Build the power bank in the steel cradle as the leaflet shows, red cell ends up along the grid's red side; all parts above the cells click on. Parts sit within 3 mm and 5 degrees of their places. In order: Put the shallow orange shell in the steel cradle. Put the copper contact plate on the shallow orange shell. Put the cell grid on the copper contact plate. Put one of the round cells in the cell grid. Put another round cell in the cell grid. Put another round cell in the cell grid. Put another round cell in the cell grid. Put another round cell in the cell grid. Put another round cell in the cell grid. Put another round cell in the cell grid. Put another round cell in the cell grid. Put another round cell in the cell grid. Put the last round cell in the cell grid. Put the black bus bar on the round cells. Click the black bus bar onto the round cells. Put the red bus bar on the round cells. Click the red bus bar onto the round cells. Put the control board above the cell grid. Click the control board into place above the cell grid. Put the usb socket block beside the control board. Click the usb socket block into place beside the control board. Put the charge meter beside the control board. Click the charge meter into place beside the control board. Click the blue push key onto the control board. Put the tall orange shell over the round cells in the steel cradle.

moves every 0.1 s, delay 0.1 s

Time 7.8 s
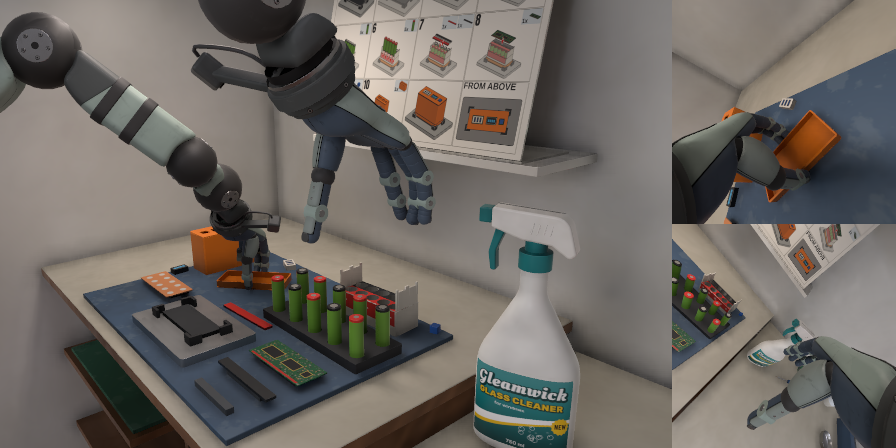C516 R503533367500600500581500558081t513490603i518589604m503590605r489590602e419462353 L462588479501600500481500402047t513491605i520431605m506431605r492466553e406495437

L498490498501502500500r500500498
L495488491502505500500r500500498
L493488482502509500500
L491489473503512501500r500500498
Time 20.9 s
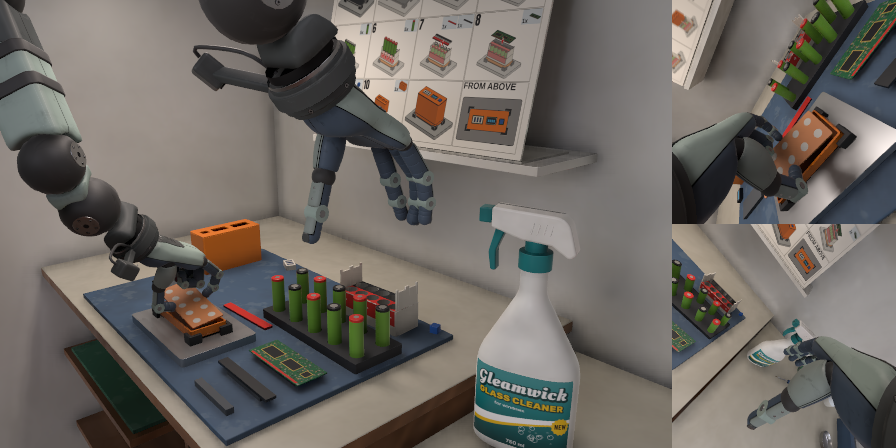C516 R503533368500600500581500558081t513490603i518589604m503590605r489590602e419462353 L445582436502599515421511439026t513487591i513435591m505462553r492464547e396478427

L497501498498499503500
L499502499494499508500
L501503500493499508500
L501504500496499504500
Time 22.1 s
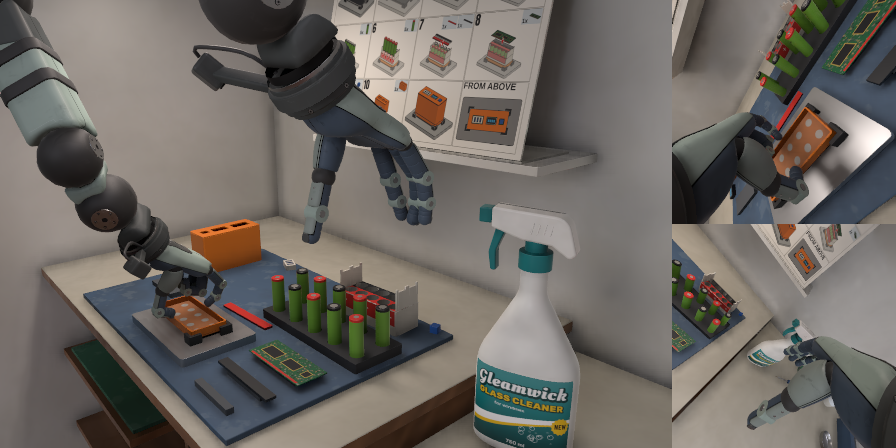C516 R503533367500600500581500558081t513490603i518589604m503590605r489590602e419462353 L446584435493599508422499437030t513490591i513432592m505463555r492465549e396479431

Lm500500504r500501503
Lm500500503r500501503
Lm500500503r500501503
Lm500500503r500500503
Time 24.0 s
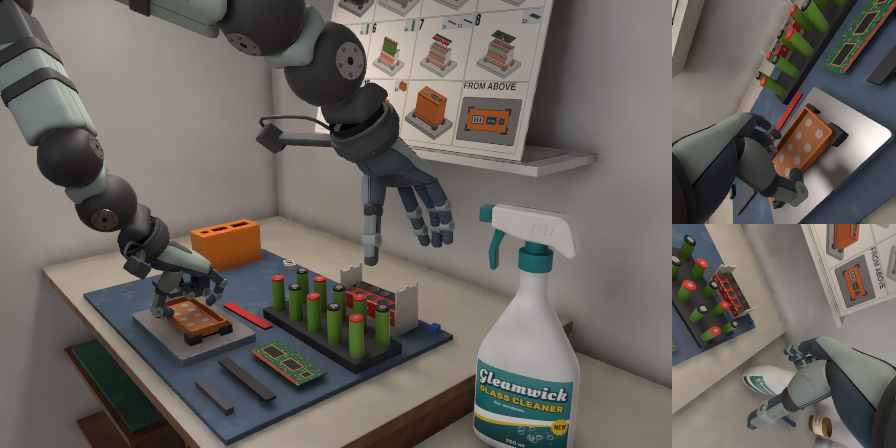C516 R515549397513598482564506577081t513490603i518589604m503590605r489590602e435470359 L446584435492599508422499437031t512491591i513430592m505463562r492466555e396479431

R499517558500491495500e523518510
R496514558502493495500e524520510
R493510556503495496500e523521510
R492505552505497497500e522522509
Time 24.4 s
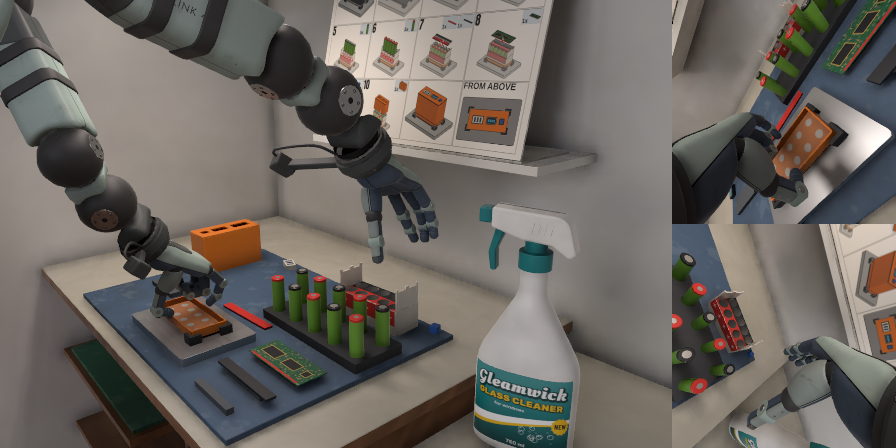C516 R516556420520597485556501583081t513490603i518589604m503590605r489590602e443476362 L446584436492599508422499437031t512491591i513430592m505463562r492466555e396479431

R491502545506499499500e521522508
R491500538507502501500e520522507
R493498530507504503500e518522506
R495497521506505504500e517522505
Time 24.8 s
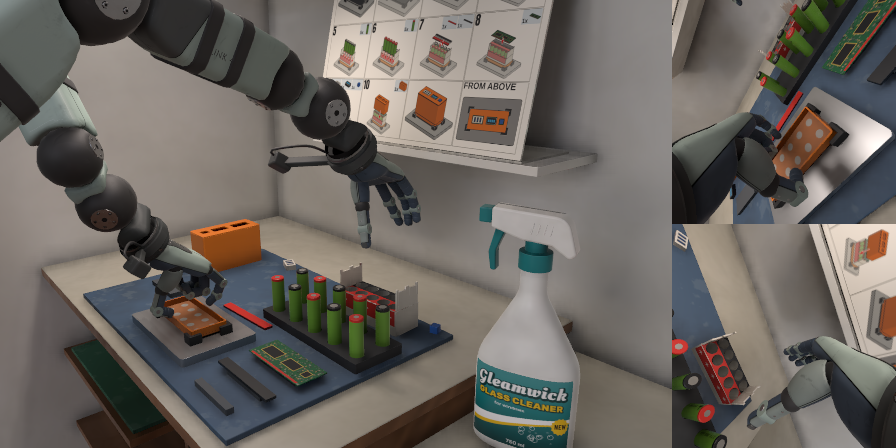C516 R513557441519598494557493582081t513490603i518589604m503590605r489590602e453487365 L445584436493599508422499437031t512491591i513430592m505463562r492466555e396479431

R497497514505507505500e515521504
R498499508504507506500e513520504
R499500503503507507500e511518503
R500501499502507507500e509516503
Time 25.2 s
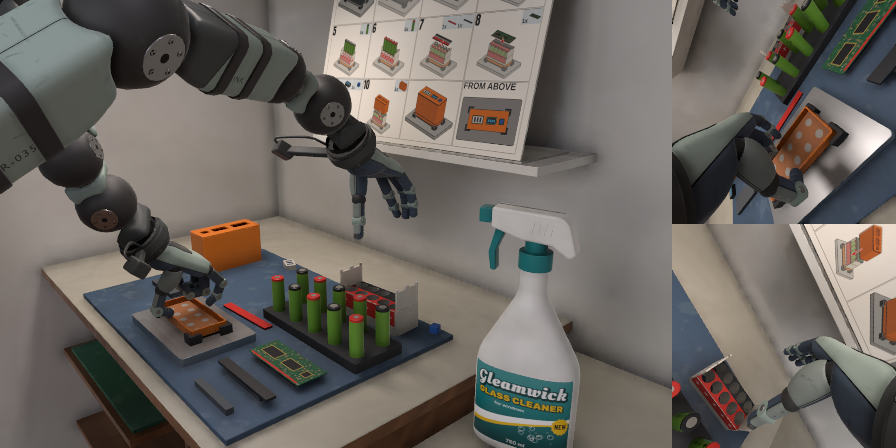C516 R512556445512599499565493576081t513490603i518589604m503590605r489590602e458493365 L445584436493599508422499437031t512491591i513430592m505463562r492466555e396479431

R500501497501506506500e507514503
R499502496501505506500
R499502496501504505500e504509502
R499501497500503503500e502508502
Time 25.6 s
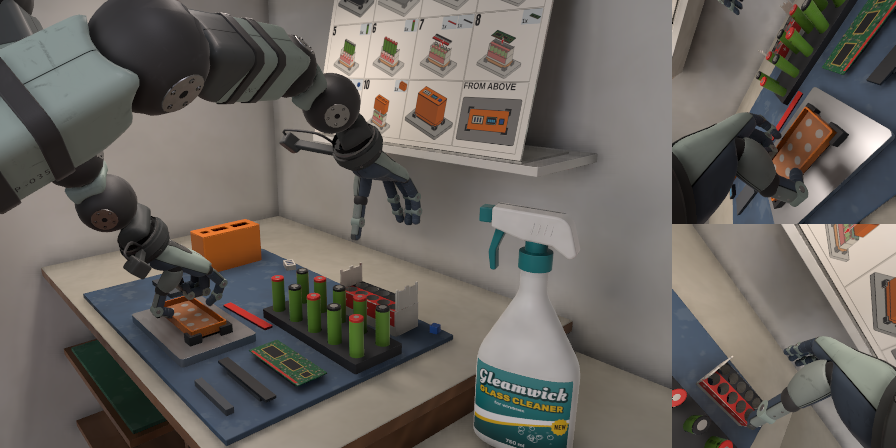C516 R513557444502600500572499569081t513490603i518589604m503590605r489590602e461498365 L446584436493599508422499437031t512491591i513430592m505463562r492466555e396479431

R499500498
hold
hold
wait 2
R498499498
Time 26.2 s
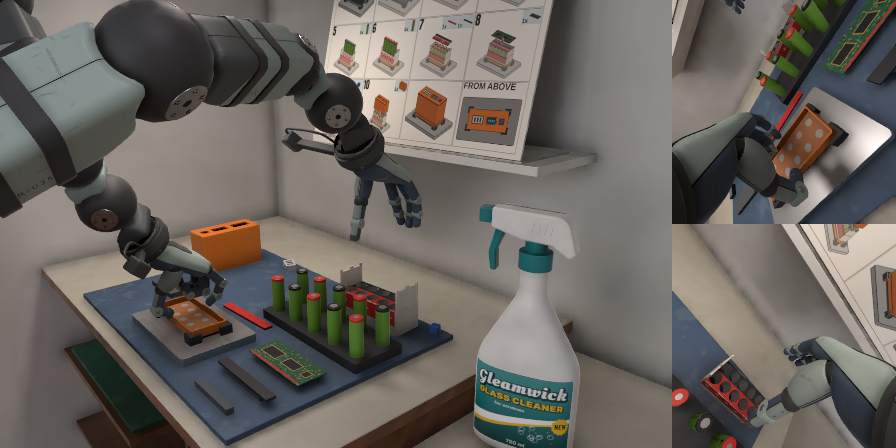C516 R513558443500600500573500568081t513490603i518589604m503590605r489590602e462499366 L445584436493599508422499437031t512491591i513430592m505463562r492466555e396479431

hold
R498498499
R498499499
hold
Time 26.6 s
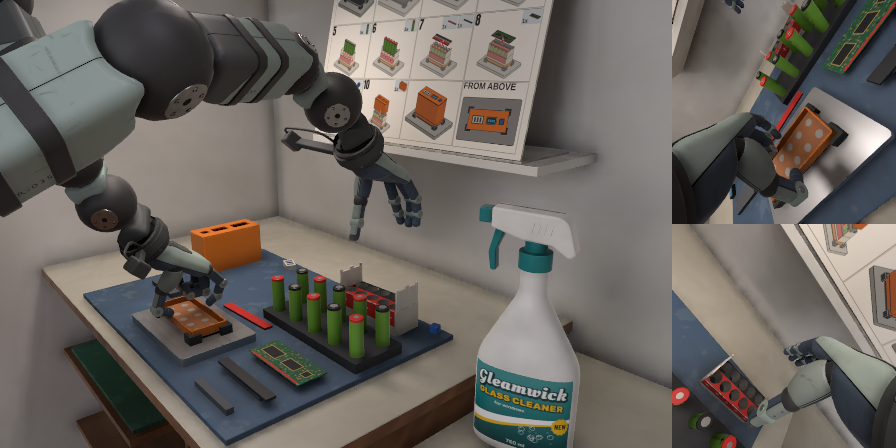C516 R512557443500600500573500568081t513490603i518589604m503590605r489590602e462499365 L445584435493599508422499437031t512491591i513430592m505463562r492466555e396479431

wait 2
Ri501500500r500493501
Rm501500500r500468497
Ri502500500m502500500r501447476
Rr502453458
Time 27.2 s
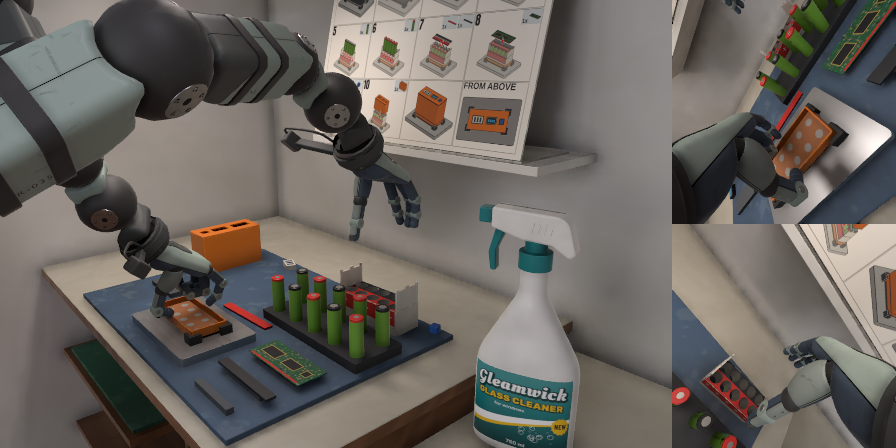C516 R512558443500600500573500568081t513490603i519589604m504590605r489571602e462499365 L445584436493599508422499437031t512491591i513430592m505463562r492466555e396479431

Rr502474460
Rr501494477
Rr501499492
Rr500500495
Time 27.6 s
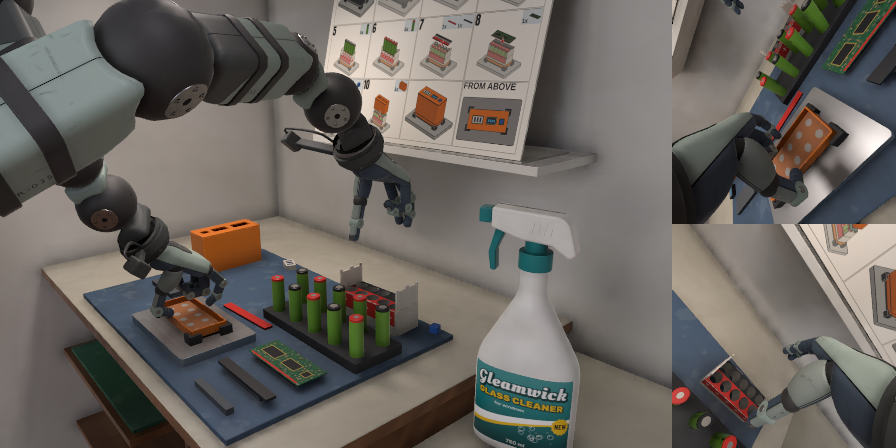C516 R512558443500600500573500568081t513489603i520589604m505590605r492533560e462499365 L445584436493599508422499437031t512491591i513430592m505463562r492466555e396479431

R498503499t500503501i500494501m500497500r500501496 L498495501500501500500
R499509499t500507501i500490501m500493500r500501497 L498486504500503499500
R499516500t500510501i500488501m500490500 L496479513499507499500
R498524500t500511500i500489500m500489500 L492476526498512499500
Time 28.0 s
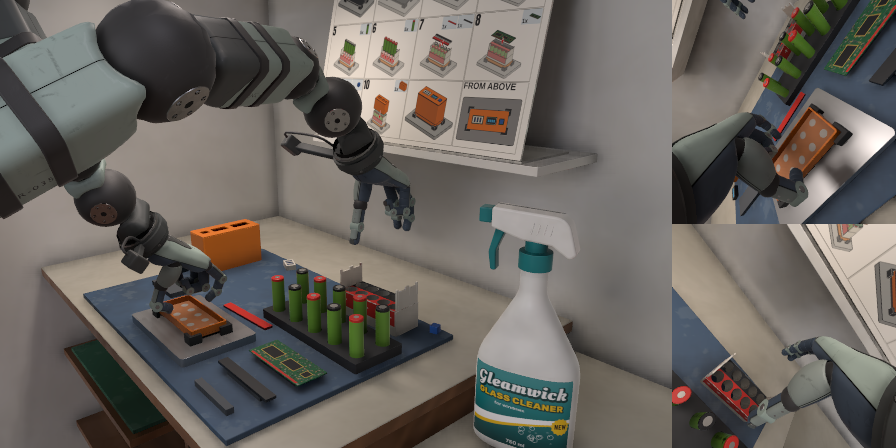C516 R512561443500600500573500568077t513494604i520581605m505585605r492534556e463500365 L445580437494599508420500440031t512491591i513430592m505463562r492466555e390476435

R498525500t500510500i500496500m500489500 L490475535498515499500
R499520500t500504500i500496500m500495500 L490475538498517499500
R498512500t500502500i500499500m500499500 L490476538498517498500
Rt500511500i500494500m500496500r500500499 L490477537498516498500
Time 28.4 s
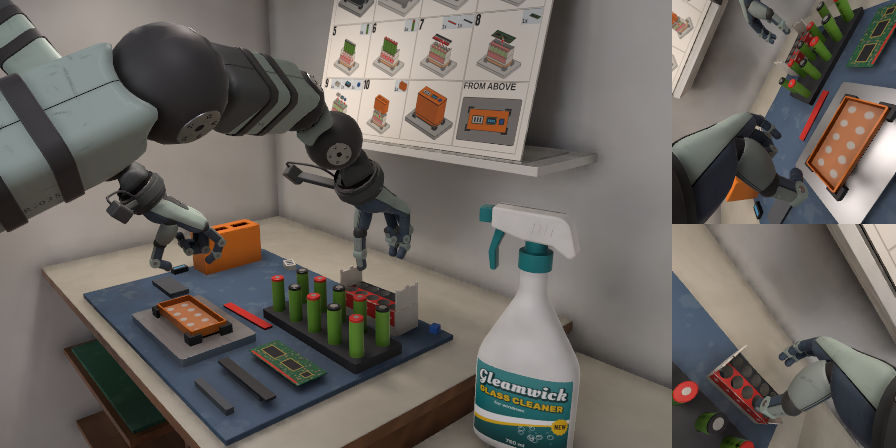C516 R512571443500600500573500568058t513504604i520574606m505574605r492534555e465504365 L442569453497600506408500460031t512491591i513430592m505463562r492466555e368473454

Rt500502500i500499500m500498500r500499500 L490478537499516499500e456512531
R499499498t500508500i500496500m500495500r500500499 L491478537499517500500
Rt500497500i500502500m500501500r500500501 L491478537498517500500
Rt500497500m500501500 L491477538498516500500
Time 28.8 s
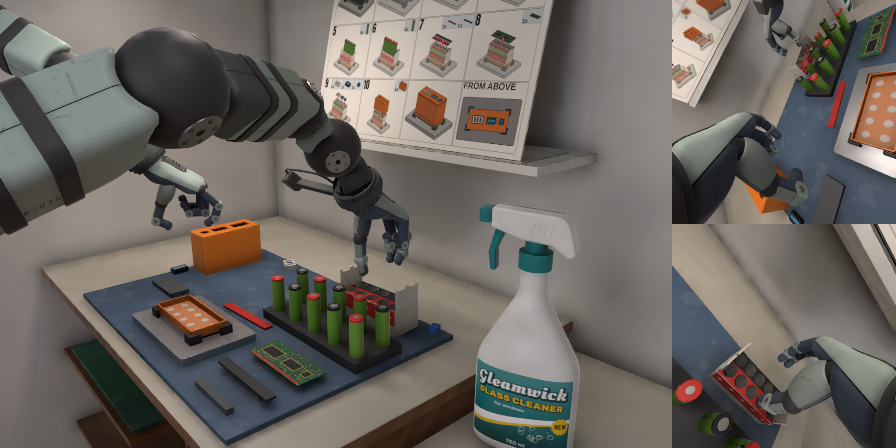C516 R512571443500600500573500568049t513510605i520570606m505571605r492534555e465504365 L439559470500600504401500484031t512491591i513430592m505463562r492466555e351478466

L491477537499516499500
L491477537499516500500
L492480532498514500500
L494485524498511500500
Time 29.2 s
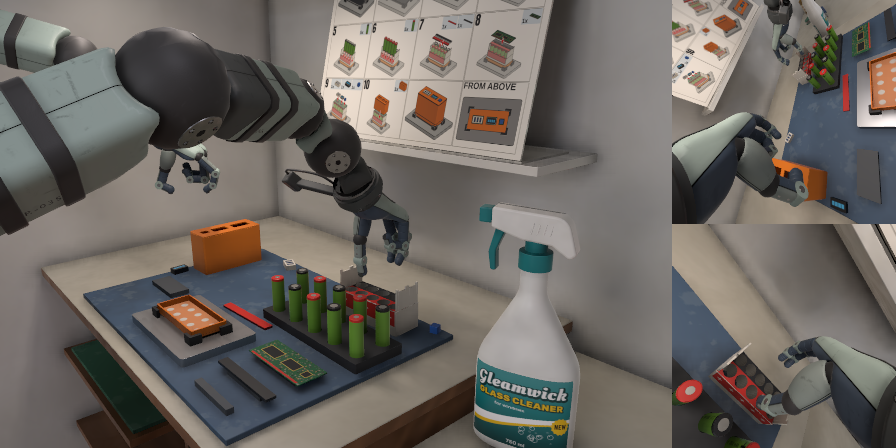C516 R512571443500600500573500568054t513506605i520572606m505573605r492534556e465504365 L436551486501600502400501506031t512491591i513430592m505463562r492466555e345481469

L496491514500507500500
R500499498 L498495505
hold
L500499497500500500500
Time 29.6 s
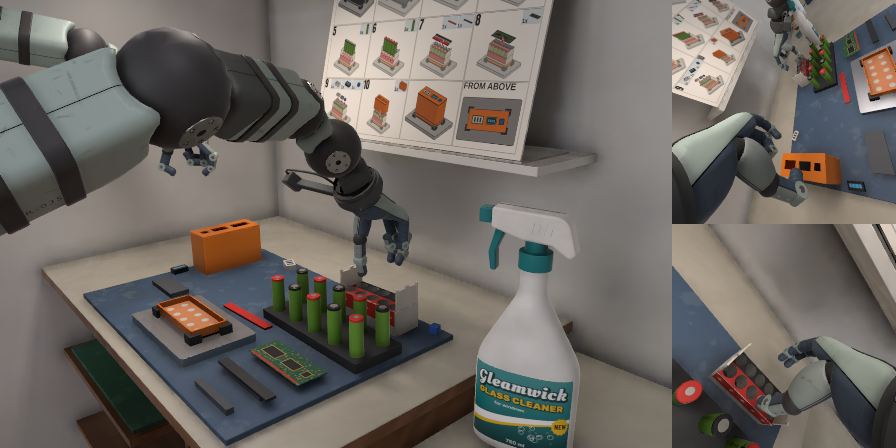C516 R512571443500600500573500568054t513506605i520572606m505573605r492534556e465504365 L434547494501600501401501517031t512491591i513430592m505463562r492466555e346482470

hold
hold
hold
R500500498 L501499497
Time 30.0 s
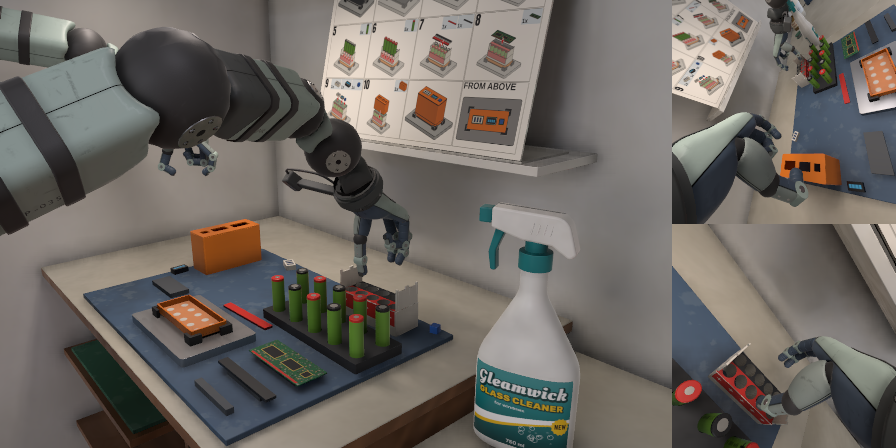C516 R512571443500600500573500568054t513506605i520572606m505573605r492534556e465504365 L435547493501600500401501517031t512491591i513430592m505463562r492466555e346482470

hold
hold
hold
R499507498
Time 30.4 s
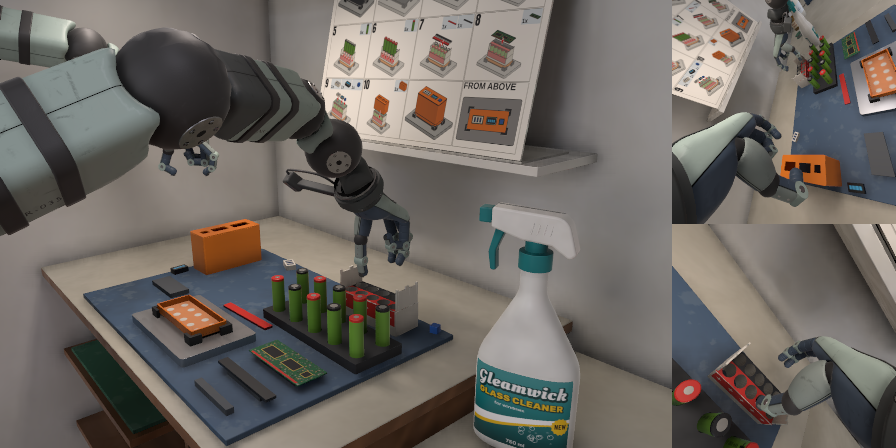C516 R512571443500600500573500568054t513506605i520572606m505573605r492534556e465504365 L435546493501600500401501517031t512491591i513430592m505463562r492466555e346482470

R499515497500501500500
R500520497
R499521497500501500500t500502500i500499500m500498500
R499519498t500505500i500496500m500495500
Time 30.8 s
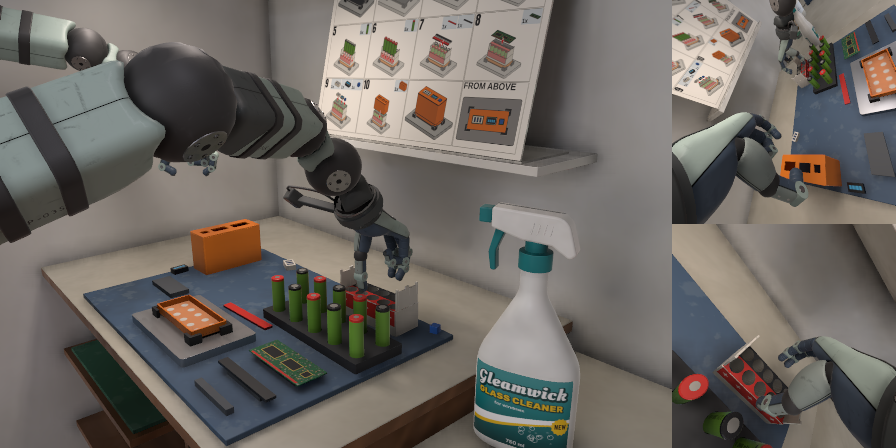C516 R512578443500600500574500567054t513506605i520572606m505573605r492534556e466507365 L435546493501600500401501517031t512491591i513430592m505463562r492466555e346482470

R500515498
R500510498t500505500i500496500m500495500
R499506498t500499500i500496500m500495500
Ri500495500m500498500
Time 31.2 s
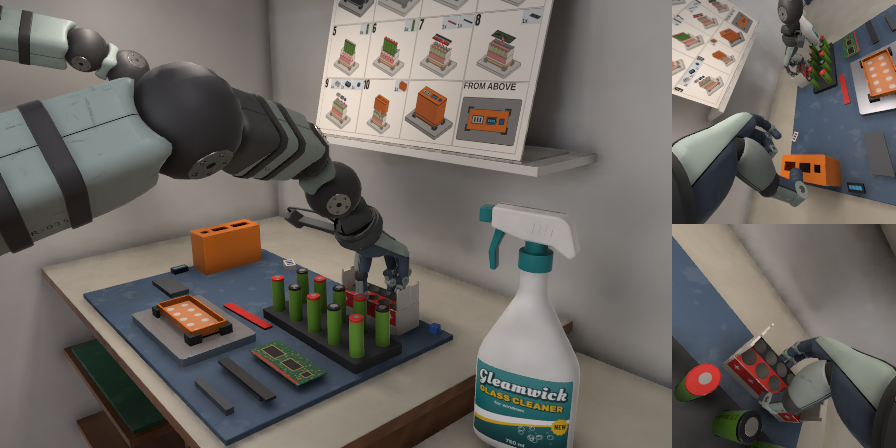C516 R512584443500600500574500567045t513510605i520568606m505568605r492534556e467511365 L435546493501600500401501517031t512491591i513430592m505463562r492466555e346482470

Ri500495500m500501500
Rt500505500i500498500m500498500r500500499
Rt501514498i500495499m500494498r500500498
Rt501522496i499492498m500490497r500500497
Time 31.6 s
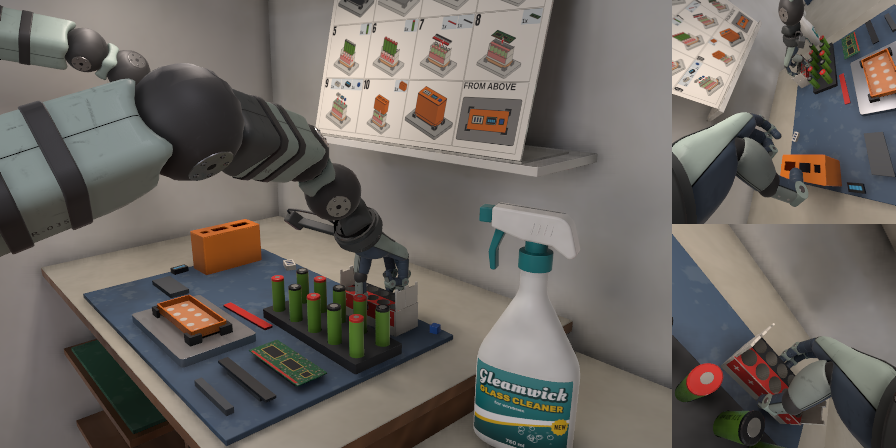C516 R512585443500600500574500567044t513509605i520566606m505566605r492534555e467511365 L435546493501600500401501517031t512491591i513430592m505463562r492466555e346482470

R500494499t501523496i499490498m500490497
R500488499t501522496i499488498m500488497r500500498
R499479499501500499500r500500498e499494498
R498472498501500498500r500500498
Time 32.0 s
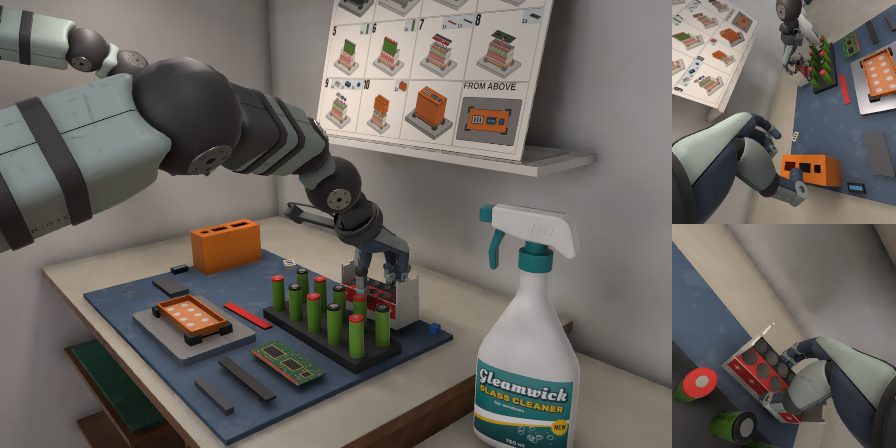C516 R512580443501600500574499567042t512511604i520565605m505565605r492534552e467509365 L435547493501600500401501517031t512491591i513430592m505463562r492466555e346482470

R494464496501501498500r500500498
R487459496501501498500
R475465495501501497500t502523496m499489498r500500498
R464476493501501497500
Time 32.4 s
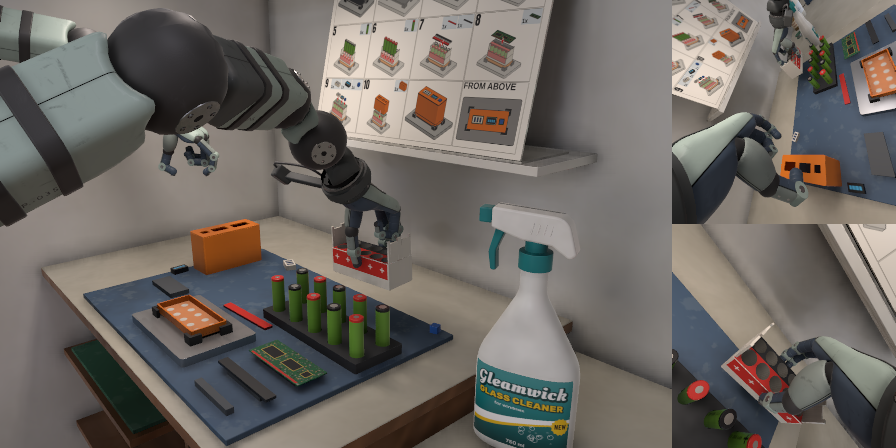C516 R506564442504600502575496566042t512511604i520565605m505565605r492534550e464498361 L435546493501600500401501517031t512491591i513430592m505463562r492466555e346482470

R457486492501501497500
R454493492501501497500m500489497r500501498
R453497492501501497500e493490500
R454499492501501498500
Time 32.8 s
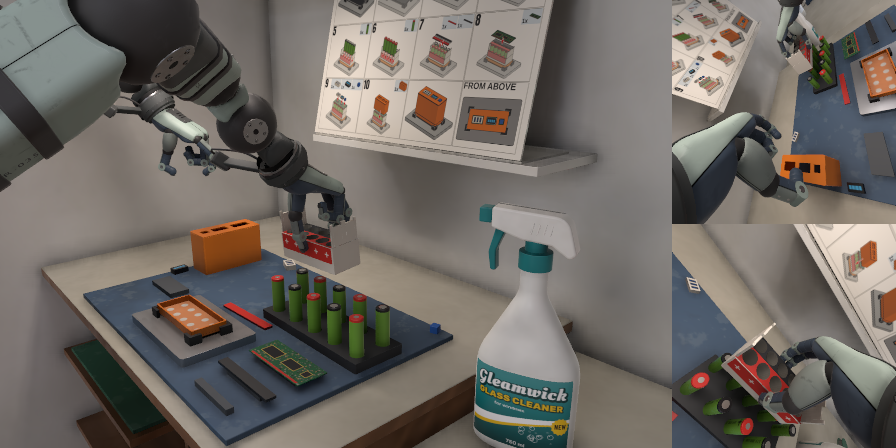C516 R489560441509600503576491565042t513511604i520565605m505565605r492534548e462492358 L435546493501600500401501517031t512491591i513430592m505463562r492466555e346482470

R454499492501500498500
R453499492500500497500r500501499
R453499492500501497500
R453501492501501497500
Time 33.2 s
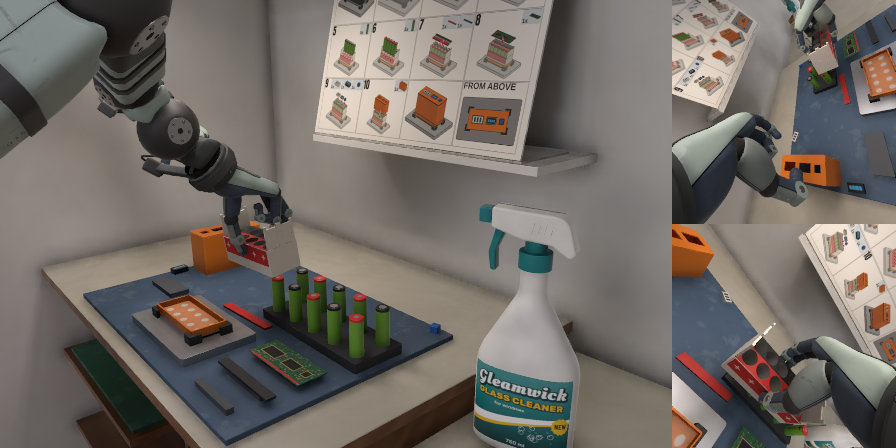C516 R465560438514599505575486564042t513511604i520565605m505565605r492536547e454485362 L435546493501600500401501517031t512491591i513430592m505463562r492466555e346482470

R455506492501501497500e471489518
R458512493501501498500e464488520
R469518494501501498500e467494520
R481522496501501498500e479504519
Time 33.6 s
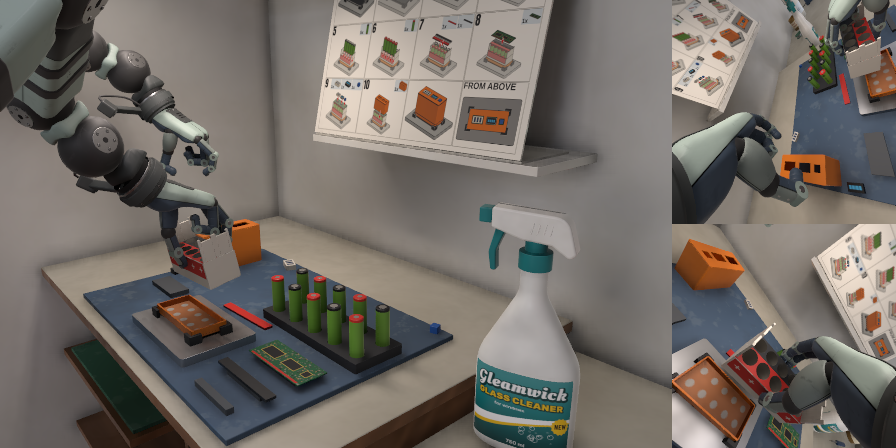C516 R448565436518598506575482563042t513511604i520565605m505565605r492536547e440481371 L435546493501600500401501517031t512491591i513430592m505463562r492466555e346482470

R490520497
R497515498 L501500498
R499507498500500500500
hold
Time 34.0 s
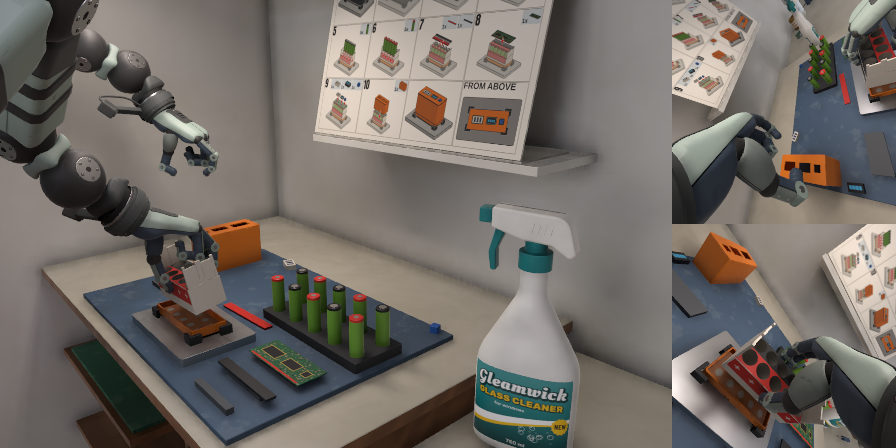C516 R445571436519598506575481563042t513511604i520565605m505565605r492536547e438483375 L435547493501600500401501517031t512491591i513430592m505463562r492466555e347482470

hold
hold
R498503499500501498500
R497506499499501497500
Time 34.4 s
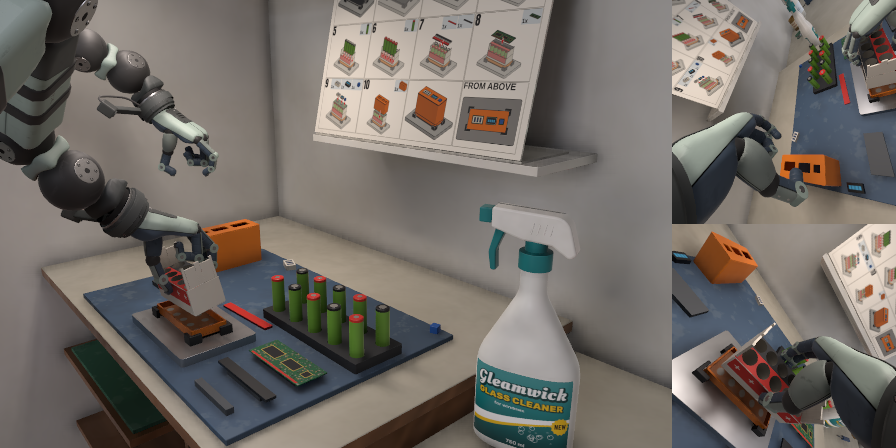C516 R445572436520598506576480563042t513511604i520565605m505565605r492536547e436484377 L435547493501600500401501517031t512491591i513430592m505463562r492466555e346482470

R497507499
R499506499
R499504500
R498502500501500500500
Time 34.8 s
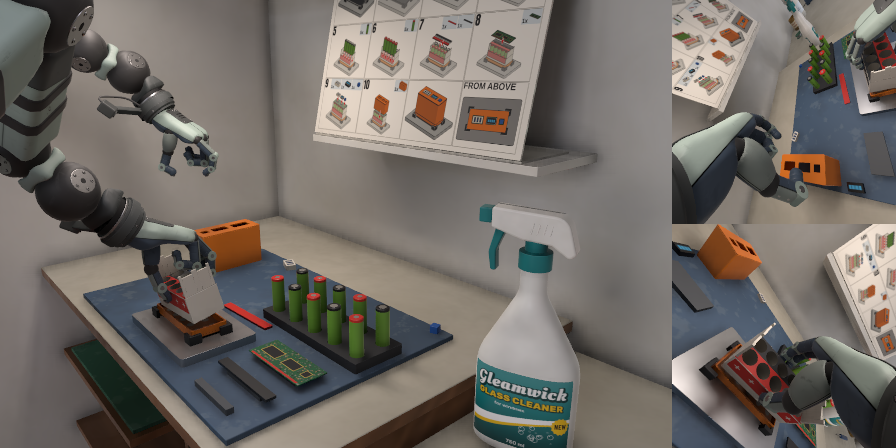C516 R444575437522598505575480563042t513511604i520565605m505565605r492536547e435486379 L435547493501600500401501517031t512491591i513430592m505463562r492466555e346482470

R499502499504500503500
R500503496506500505500
R500502495504500504500
R498500495
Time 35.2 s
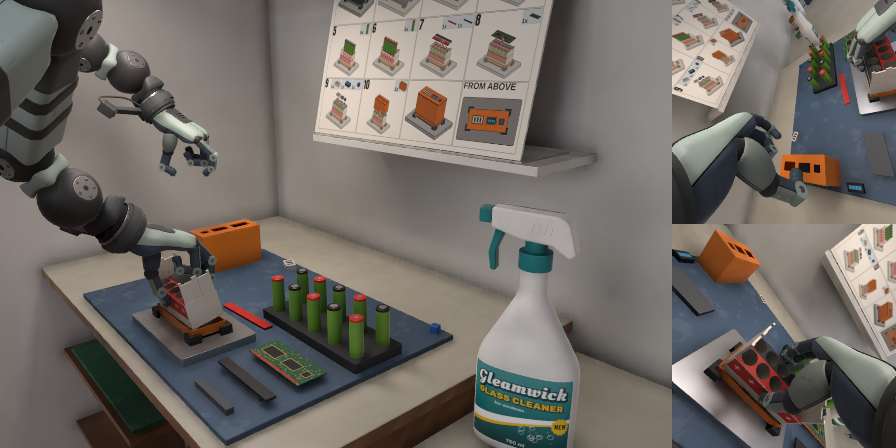C516 R443576436517598511576480561042t513511604i520565605m505565605r492536547e438486378 L435547493501600500401501517031t512491591i513430592m505463562r492466555e346482470

R499500498497500504500
R502501501494500508500
R504501501492500510500
R505501501492500509500
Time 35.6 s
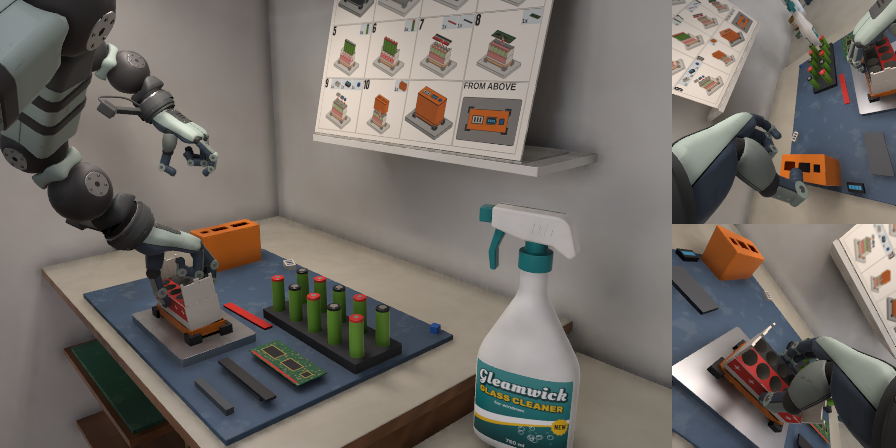C516 R444577436507600503578493562042t513511604i520565605m505565605r492536547e442486375 L435547493501600500401501517031t512491591i513430592m505463562r492466555e346482470

R503502500496500505500
R501503499
R500502499500500500500
hold
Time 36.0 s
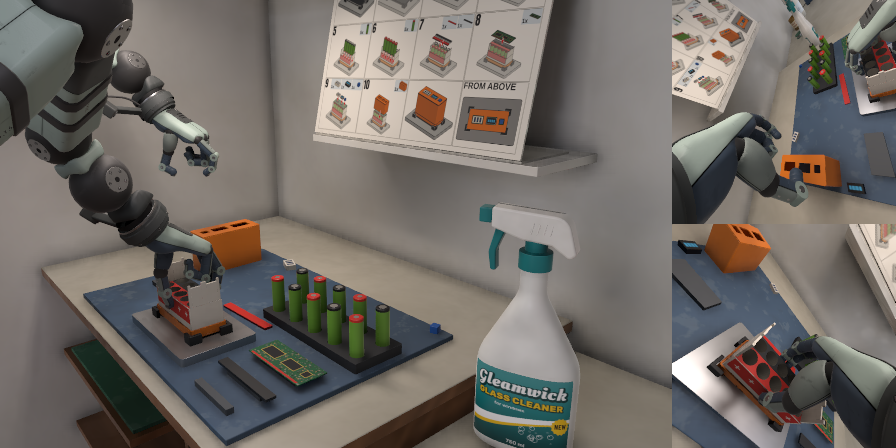C516 R445578437502600500578498562042t513511604i520565605m505565605r492536547e444488375 L435547493501600500401501517031t512491591i513430592m505463562r492466555e346482470

hold
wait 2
Rt502517498i499492499m499492498
Rt501506500i500497500m500497500
Rt500499500i500501500m500501500
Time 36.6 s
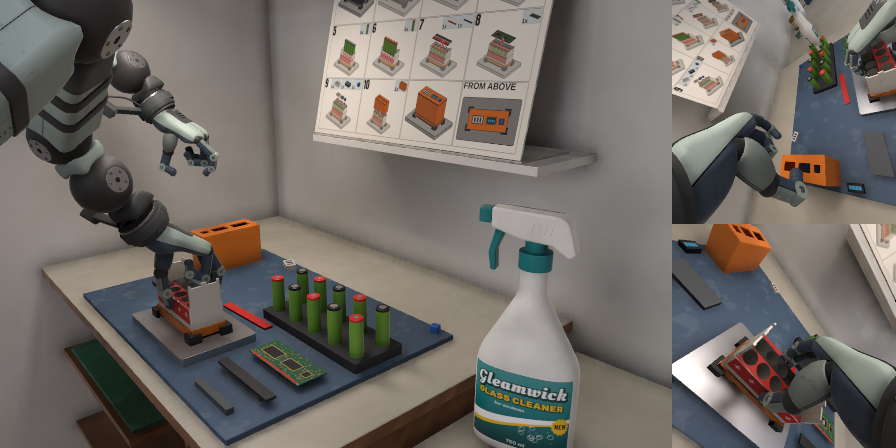C516 R445578437502600500578499562042t513510605i520565605m505565605r492536547e444488375 L435547493501600500401501517031t512491591i513430592m505463562r492466555e346482470

hold
Ri500501500m500501500
Rt500499500i500501500m500501500
Rt500498500i500502500m500502500
R500497499t500496500i500505500m500505500r500499502
R500492499t500497500r500499504
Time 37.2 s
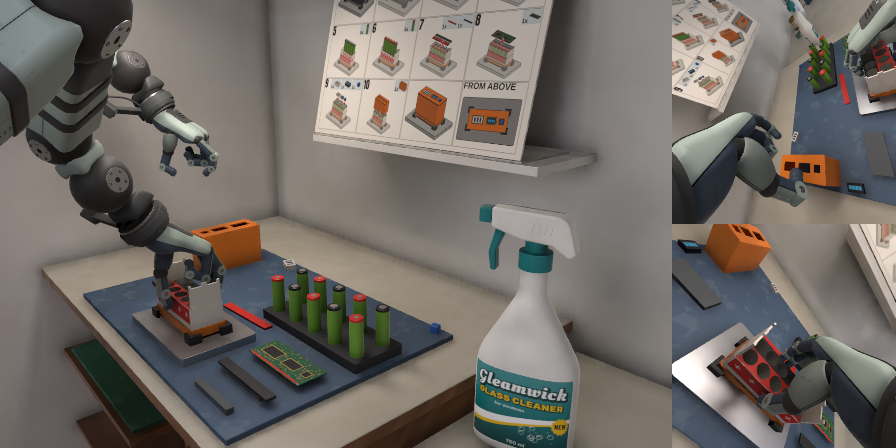C516 R445578437502600500578499562048t513508605i520568605m505568606r492536547e444488375 L435547493501600500401501517031t512491591i513430592m505463562r492466555e346482470

R501482498t500499500r500499504
R506474498t500503500i500498500m500497500r500499507
R520472499t500506500i500493500m500493500
R535476501500500501500t500509500i500490500m500490500
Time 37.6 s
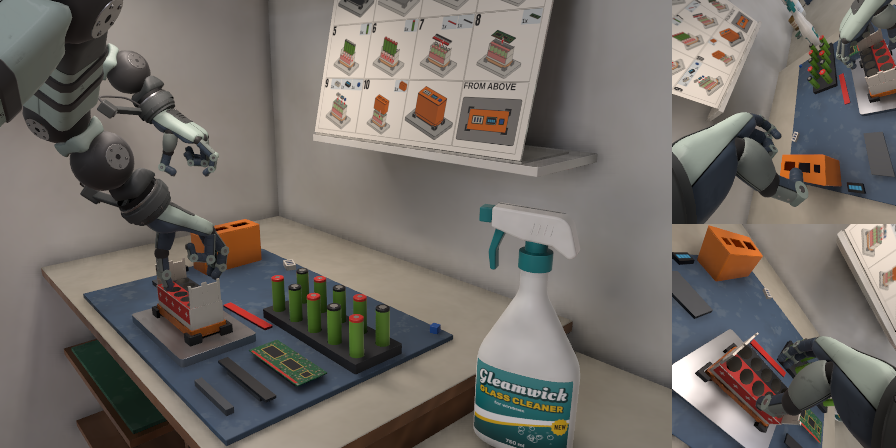C516 R449568437502600500578498562048t513508605i520569605m505569606r492534554e445483369 L435547493501600500401501517031t512491591i513430592m505463562r492466555e346482470

R545486502t500511500i500489500m500489500
R549495502501500501500t500511500i500495500m500494500e525510486
R549501502501500501500t500504500i500495500m500496500
R547505501501500501500t500503500
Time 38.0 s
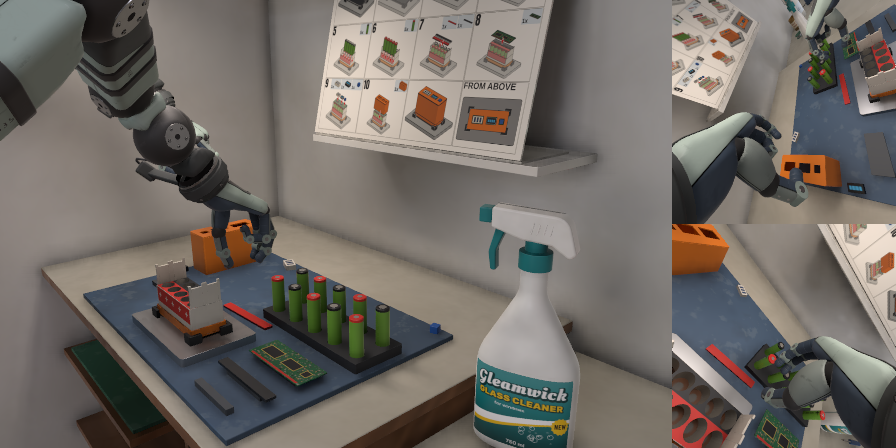C516 R468565437501600500578499562029t513518605i520560605m505559606r492534555e452484363 L435547493501600500401501517031t512491591i513430592m505463562r492466555e346482470

R536508501t500502499m500497499
R523510500t500509498i499495499m500494498r500500499
R511506499t500501500i500499500m500499500r500499500
Ri500501500m500501500r500500501
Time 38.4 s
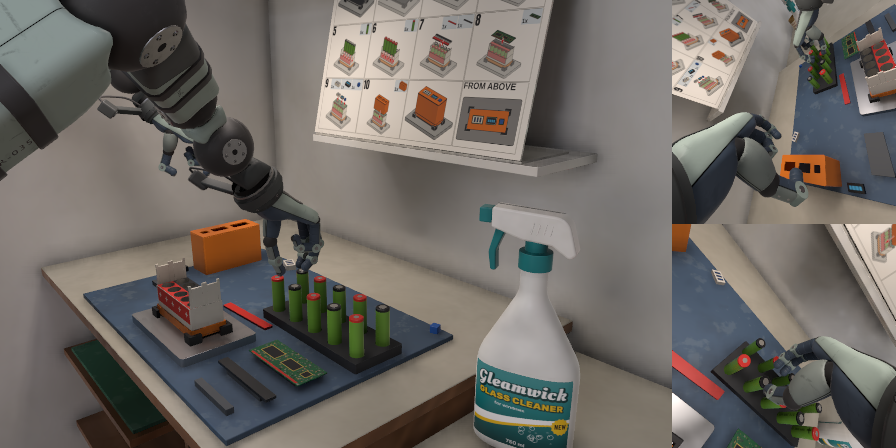C516 R482569438500600500578500562018t513524604i520555605m505555604r492534555e459490360 L435547493501600500401501517031t512491591i513430592m505463562r492466555e346482470

Rt500497501m500503501r500500501
hold
R500500498
R500504498
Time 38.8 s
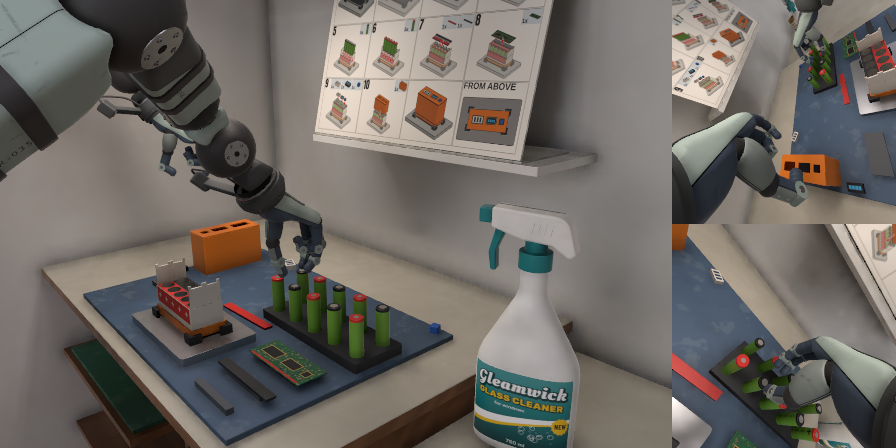C516 R482569438500600500578499562024t513521605i520558605m505557605r492534556e459489360 L435547493501600500401501517031t512491591i513430592m505463562r492466555e346482470

R500509499
R500512499
R500512498t500503500i500498500m500498500
R499510498501499500500t500506500i500495500m500495500
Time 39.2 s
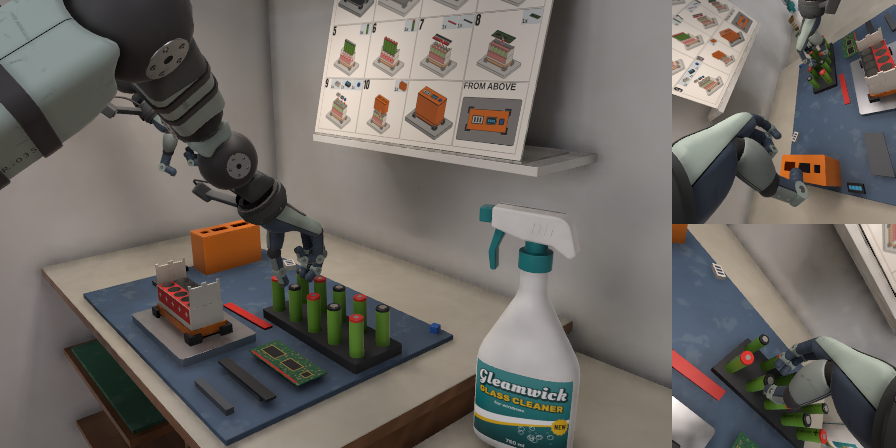C516 R482574438500600500578500562023t513521605i520557605m505557605r492534556e460492361 L435547493501600500401501517031t512491591i513430592m505463562r492466555e346482470

R499508499m500495500
R500505499500500500500t500505500i500495500m500494500
R500503499t500505500i500495500m500494500
Rt500499500i500495500m500499500
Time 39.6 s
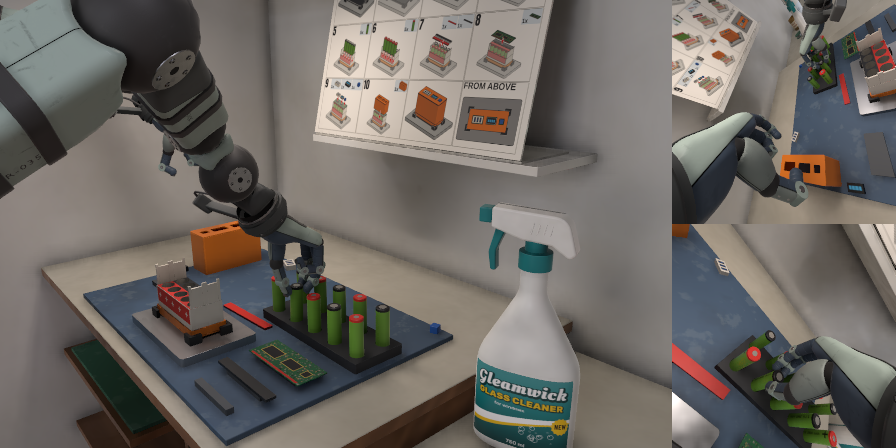C516 R482577438500600501578499563013t513526605i520552605m505552606r492534556e461493362 L435547493501600500401501517031t512491591i513430592m505463562r492466555e346482470

Ri500494500
Rt500506498i500499499m500497498r500500499
Rt501514496i499498498m500494497r500500498
R500499498t501513497i499499499m500495498r500500497
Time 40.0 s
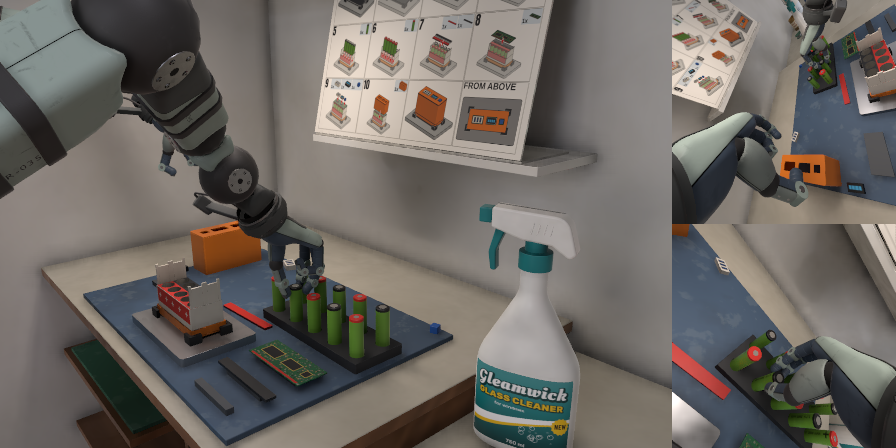C516 R482577438500600501578499562012t513526605i520550605m505551605r492534555e461493362 L435547493501600500401501517031t512491591i513430592m505463562r492466555e346482470

R499494498t501512497i499497499m500494498
R498488499i499495499r500500498
R492482499501500499500m499493497r500500498
R482478500502500498500t501511497m499492497r500500498
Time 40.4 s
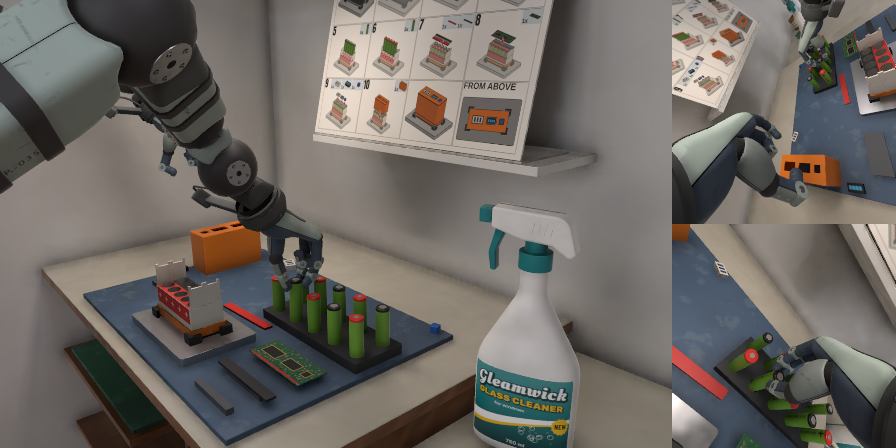C516 R481573438501600501578499563011t513527605i520550605m506552606r492534552e460491361 L435547493501600500401501517031t512491591i513430592m505463562r492466555e346482470

R469477501504500496500i499495498r500500498
R458478502504500495500t501512496r500500498
R453479502504500495500t501513496r500500498e477486510
R451480502505500494500r500500498
